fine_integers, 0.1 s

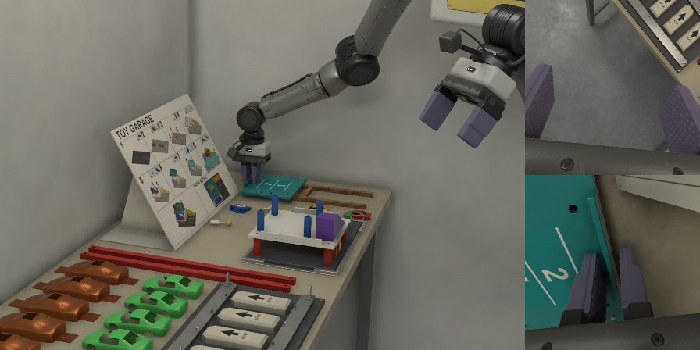R 106 -694 31, 0 0 -100, 51 -86 0, 15. L 466 198 421, 54 -19 -82, -34 -94 0, 94. Base. Camera 1451 893 724, -62 -72 -31, -76 65 2
10580,-69350,3071,30293,8294,51,1549,46556,19799,42089,28617,-5008,9007,9400,0,0,0

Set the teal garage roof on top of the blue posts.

10620,-69345,3082,30298,8286,37,49,46557,19799,42092,28619,-5010,9008,9400,-5,17,-2
